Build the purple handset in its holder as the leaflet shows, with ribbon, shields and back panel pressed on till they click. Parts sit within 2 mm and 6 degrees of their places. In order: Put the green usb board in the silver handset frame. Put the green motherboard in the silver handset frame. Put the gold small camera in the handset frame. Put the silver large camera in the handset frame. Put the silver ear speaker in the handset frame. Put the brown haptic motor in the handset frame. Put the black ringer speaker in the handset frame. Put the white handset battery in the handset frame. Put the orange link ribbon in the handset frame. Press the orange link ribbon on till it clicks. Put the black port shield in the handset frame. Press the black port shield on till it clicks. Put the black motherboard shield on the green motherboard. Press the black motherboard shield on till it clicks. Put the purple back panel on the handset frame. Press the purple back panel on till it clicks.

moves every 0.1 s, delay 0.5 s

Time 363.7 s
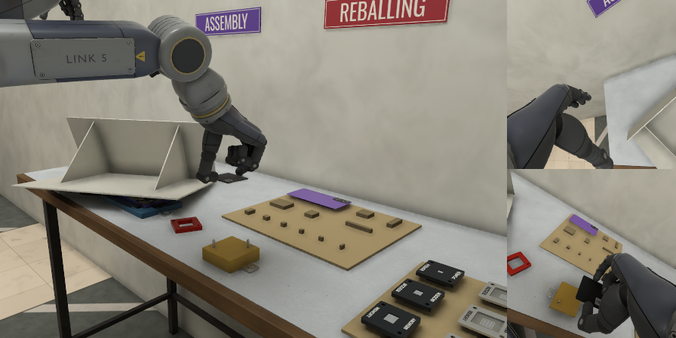C515 R490548406490599512573499568024t517520606i517574608m506545563r490543556l479542551e415506336 L375474533500600500460500408096t515512623i521394624m504394625r487393622l472396602e301465489

L530500497504508490500t500488500i500511500m500512500r500512500l501510503
L528499496504507490500t500488500i500511500m500512500r500512500l500509502
L527499496504507490500t500487500i500511500m500512500r500512500l500512501
L526499496504507489500t500488500i500511500m500512500r500512500l500513500
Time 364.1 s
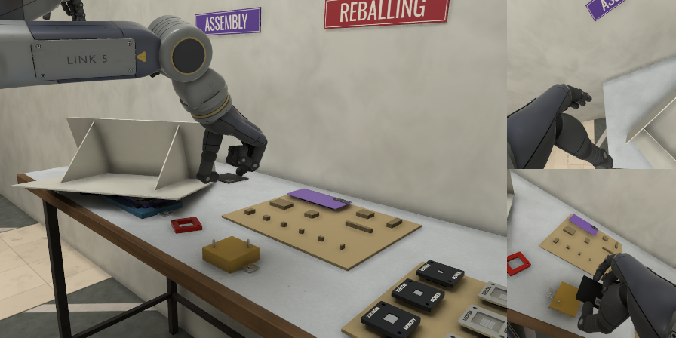C515 R490548406490599512573499568024t517520606i517574608m506545563r490543556l479542551e415506336 L377474533503600501458502409093t515507624i521400625m504399625r488398622l472399604e305471491

L526499495504506489500t500490500i500512500m500512500r500512500l500512500
L524498494504506490500t500491500i500506500m500505500r500505500l500505500
L523498494504505490500t500498500i500505500m500505500r500505500l500504500
L522498494503505490500t500497500
